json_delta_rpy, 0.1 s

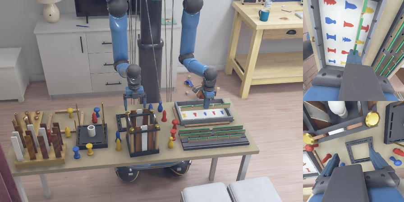R 416 -157 162, 10 2 -99, 0 -100 -2, 94. L 367 274 94, 0 0 -100, 100 0 0, 4. Base. Camera 1804 -274 1226, -80 12 -59, 14 99 1

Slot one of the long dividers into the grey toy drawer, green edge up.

{"left": {"position": {"x": -1.0, "y": 0.2, "z": -3.6}, "grip": 0.00}}
